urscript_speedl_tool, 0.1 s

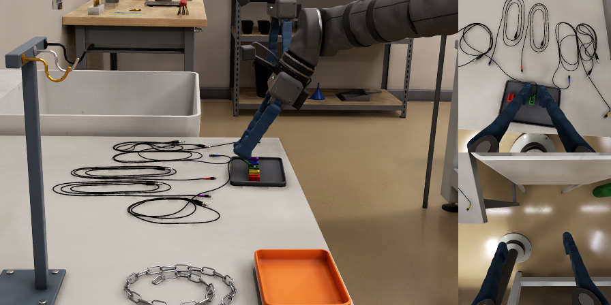R 127 282 1666, 0 100 0, -21 0 98, 124. L 36 362 1225, -50 87 1, 1 0 100, 13. Camera 1231, 1 29 96, 100 -2 0

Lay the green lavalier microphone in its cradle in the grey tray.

speedl(in_tool([0.000, 0.000, 0.000, 0.00, 0.00, 0.00]), a=5) # right
rq_move(0) # right
speedl(in_tool([0.000, 0.000, 0.000, 0.00, 0.00, 0.00]), a=5) # left
rq_move(228) # left
